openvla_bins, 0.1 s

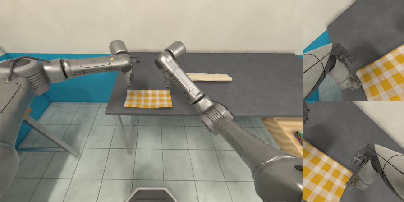R 92 -114 755, 0 83 56, -1 -56 83, 62, tips 12 12 134, 25 90 135, 7 90 135, -11 91 132. L -134 -123 763, 0 82 57, 1 57 -82, 61, tips 12 -12 134, 25 -90 136, 6 -90 135, -11 -91 131. Base. Head 0 48. Camera 1386, 0 -67 -75

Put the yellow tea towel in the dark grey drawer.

128 130 126 133 126 127 160 128 127 128 128 129 128 128 129 128 128 129 128 128 130 126 133 130 129 159 128 130 128 128 126 128 128 127 128 128 127 128 128 128 128 128 128
